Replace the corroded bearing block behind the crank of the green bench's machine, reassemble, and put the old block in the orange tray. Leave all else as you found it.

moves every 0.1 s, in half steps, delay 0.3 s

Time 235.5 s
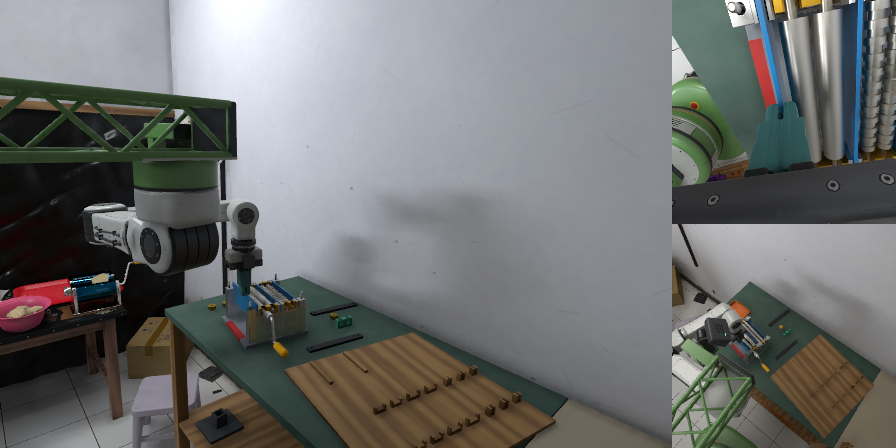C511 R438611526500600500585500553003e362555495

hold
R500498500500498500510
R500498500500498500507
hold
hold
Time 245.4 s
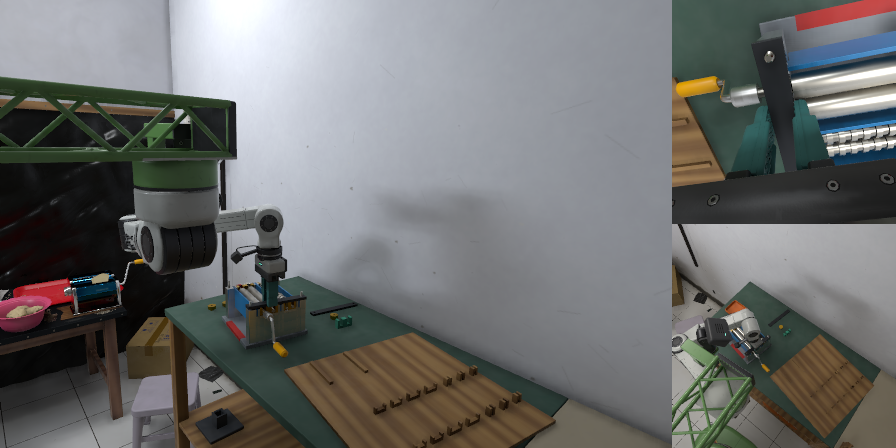C511 R459612513501600501447500585021e376562507

hold
hold
R498502501499500503500
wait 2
R500488500
R500468500
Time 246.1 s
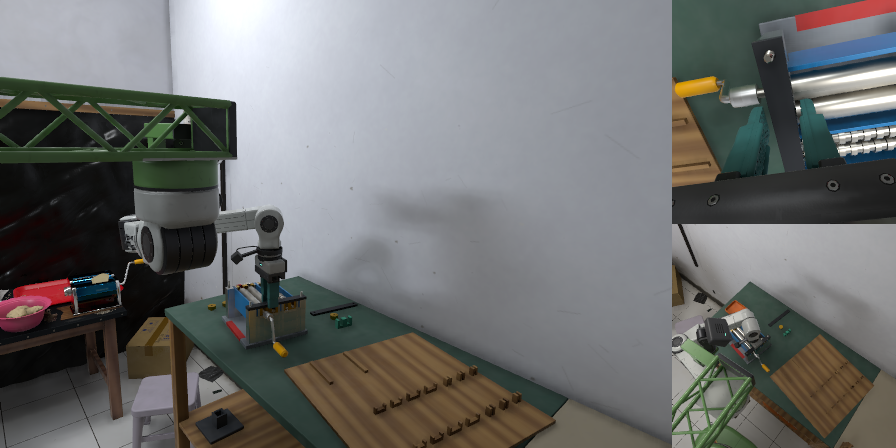C511 R459612513500600501447500585032e377562507

R512456517
R534458543500500500503e541492528
R551472569e559508535
R560488581e570502537
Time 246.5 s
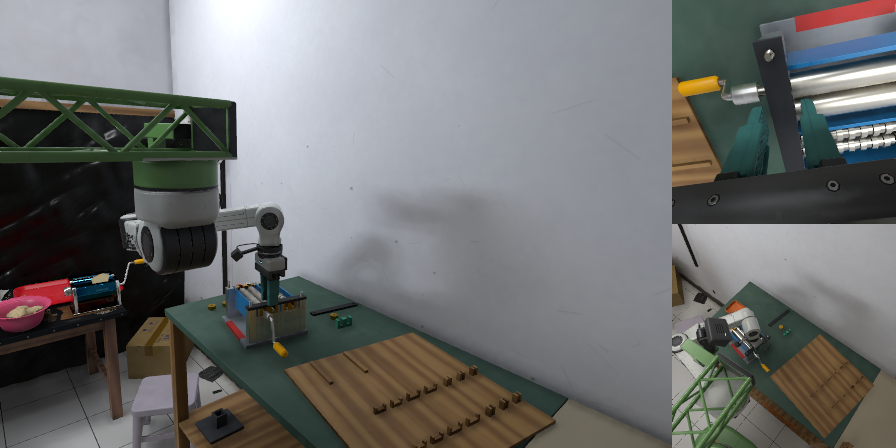C511 R459608513500600501447499585032e378559509

R563500584e567494534
R563506586500500500503e568490532
R561518585e569496527
R557538580502500499500e567496523
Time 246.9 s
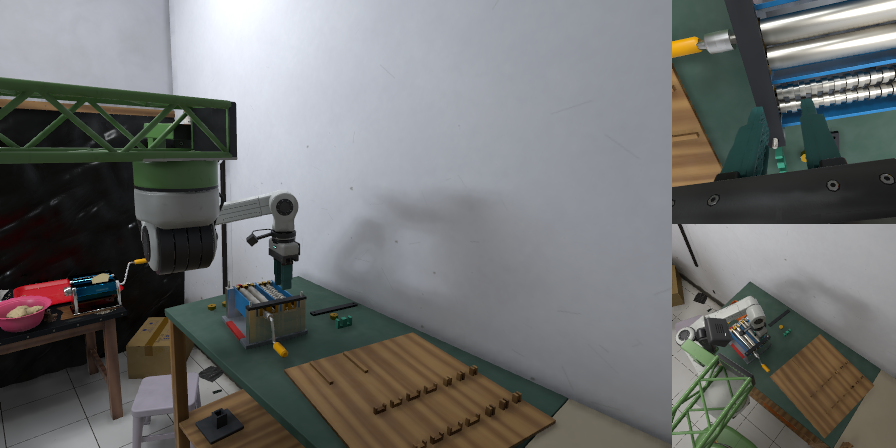C511 R470603528500600500447500585033e392559516

R555554574e563504518
R553564573e564516514
R549570570e567524511
R547570568
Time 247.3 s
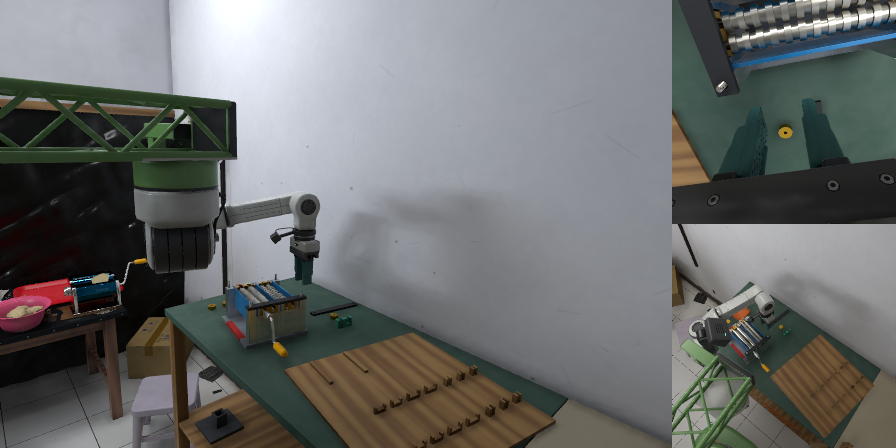C511 R482608545500600499447500585035e406559522

R541562558
R529552541
R517536524
hold
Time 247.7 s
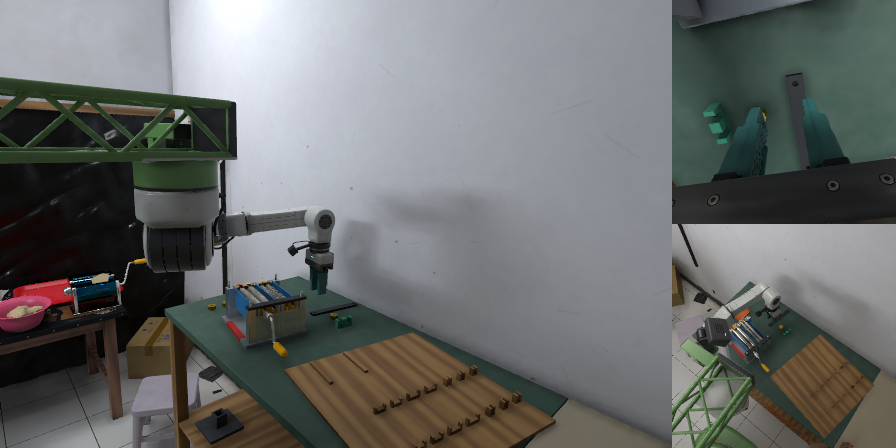C511 R493622560500600499447500585035e421564523

R501504502
hold
hold
hold
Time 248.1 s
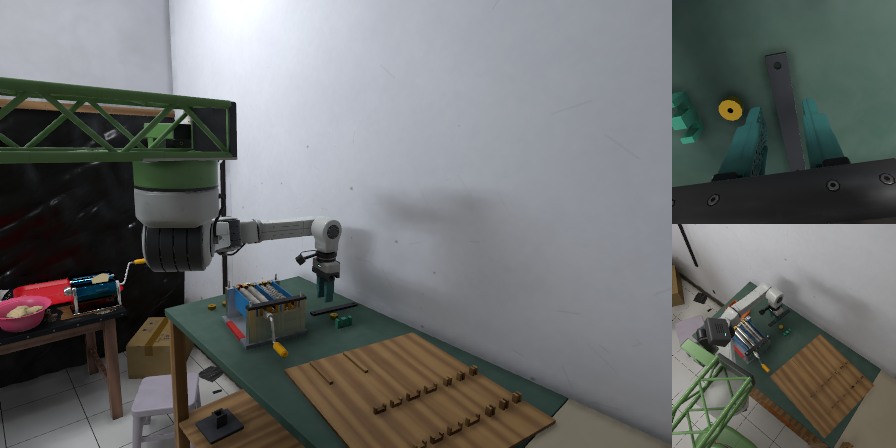C511 R496628564500600500447500585035e424566523

R513510508
R524524515
R521536512
R509540507
R503536503
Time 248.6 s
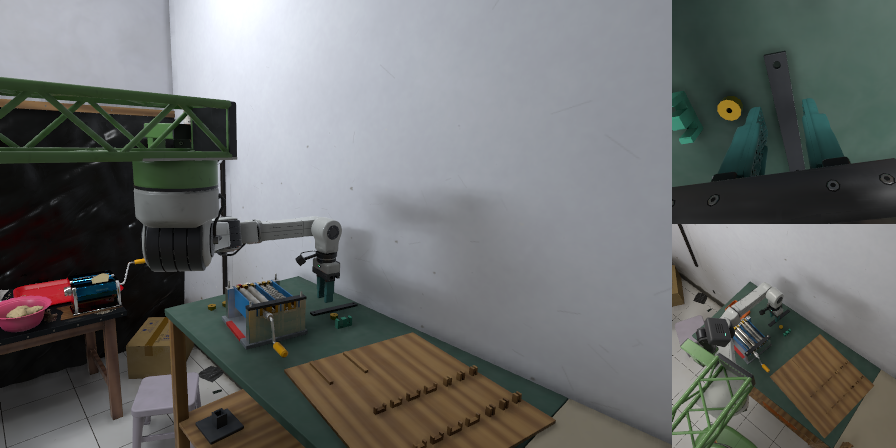C511 R498630565500600500447500585035e428567523

R502530499
hold
R500504500
hold
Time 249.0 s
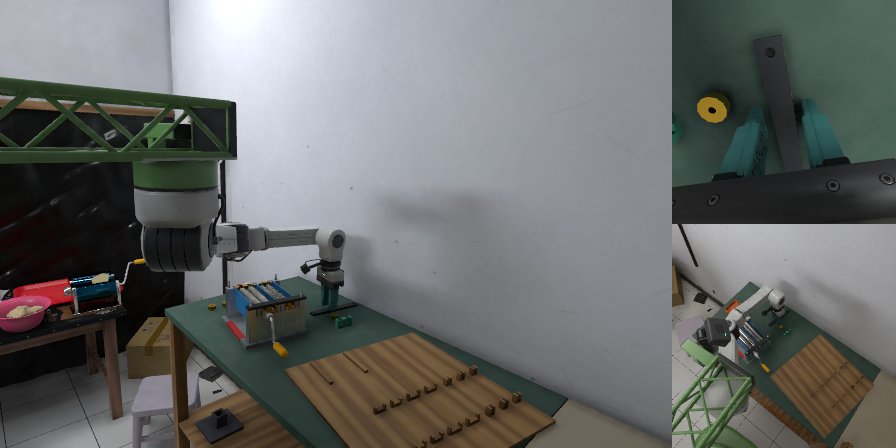C511 R500638567500600500447500585035e431571522

R500500500500500500465
hold
hold
hold
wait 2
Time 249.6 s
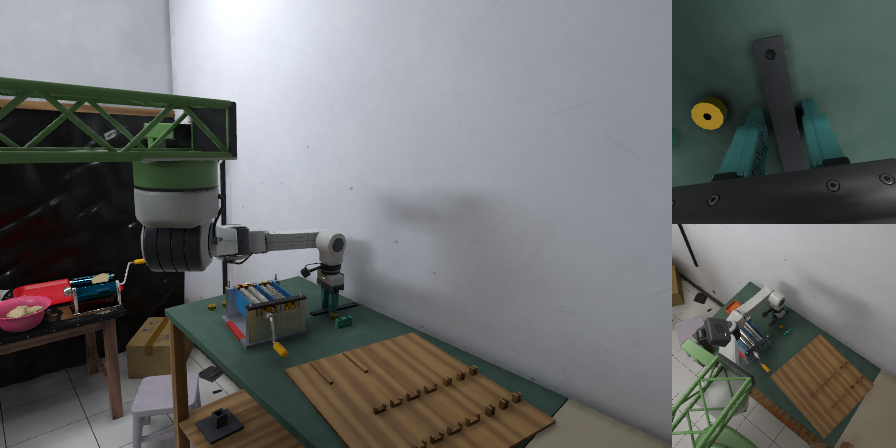C511 R500639567500600500447500585034e431571522

hold
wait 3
R500482500
R497460499
R486434496
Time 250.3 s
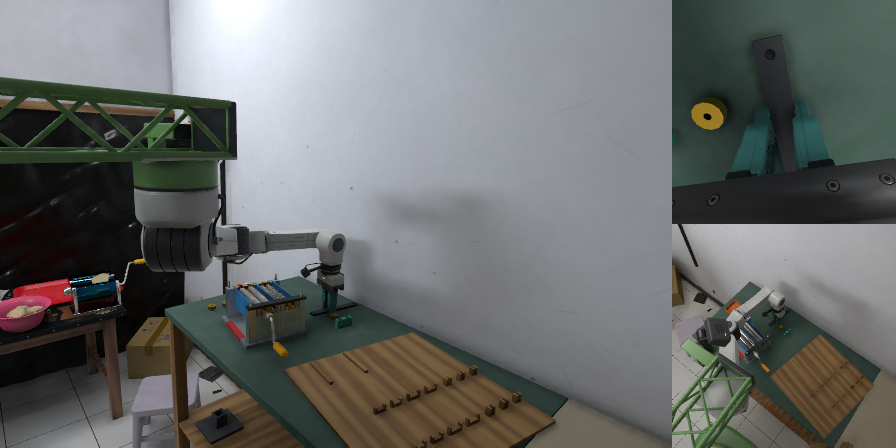C511 R500639567500600500447500585021e431571522

R474418492
R458408489
R447408487e440456504
R437414484e432456500
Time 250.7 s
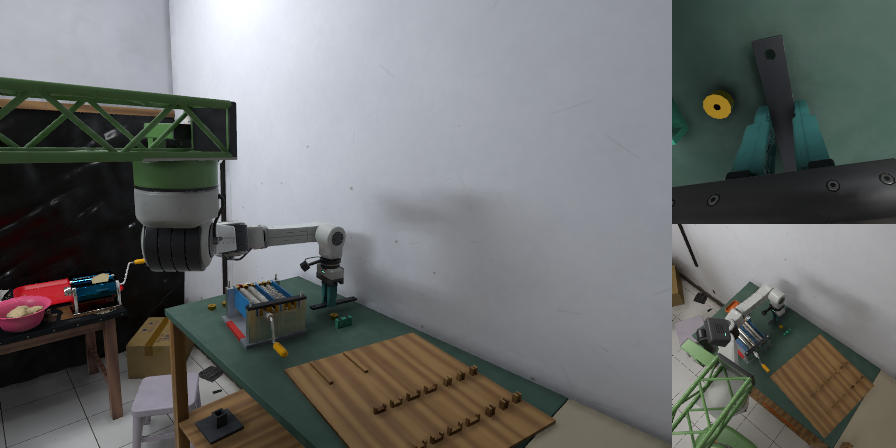C511 R498630566500600501447499585021e426566523

R430422482e432474494
R419440479e421490485
R405458476e410492478
R398476474
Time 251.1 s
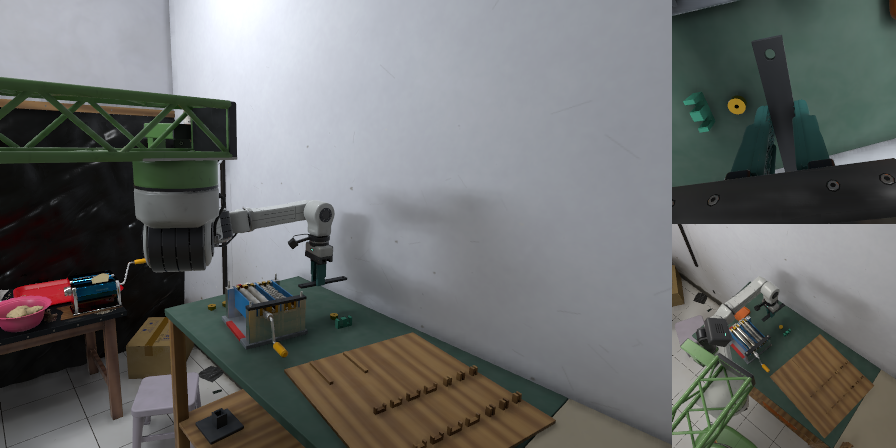C511 R486611563500600501447499585021e412558523

R396486474
R395494473
R395496473e410504453
R395498473e412500448
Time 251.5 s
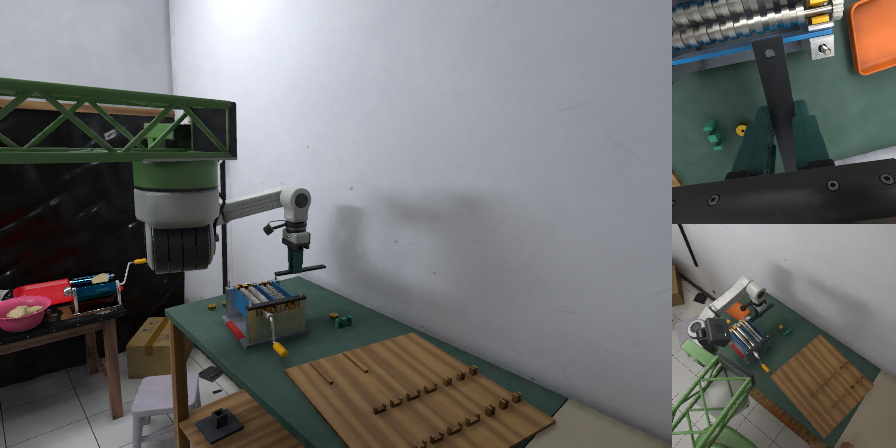C511 R466603558500600501447499585021e393558517

R400500475e418492446
R426508481e441496457
R453514487e462504469
R477512493
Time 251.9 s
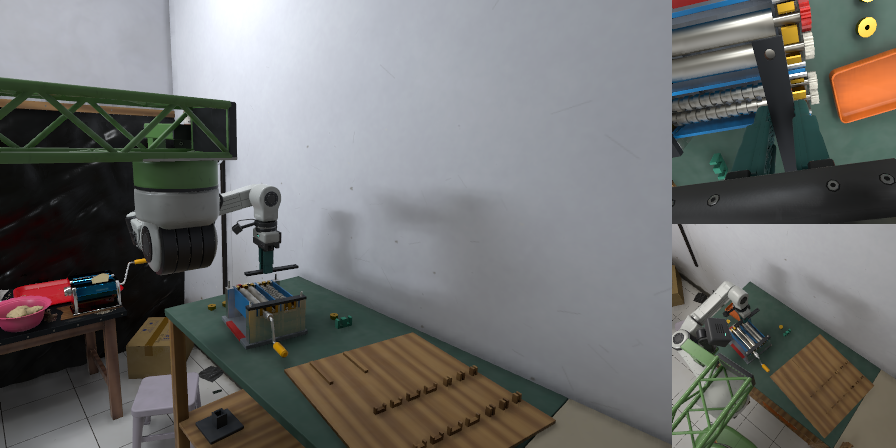C511 R444603552500600501447499585021e374558506

hold
hold
hold
R502508499
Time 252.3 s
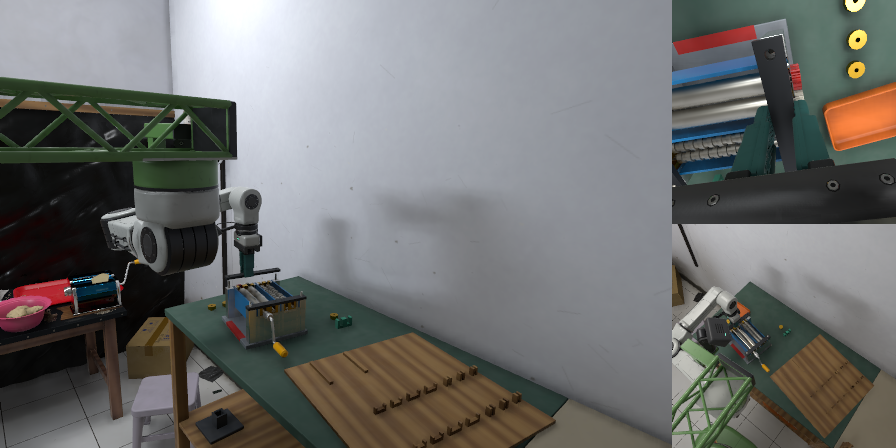C511 R435605550500600500447500585021e369559502

R502518499
R502524499
R500522500
R500522500
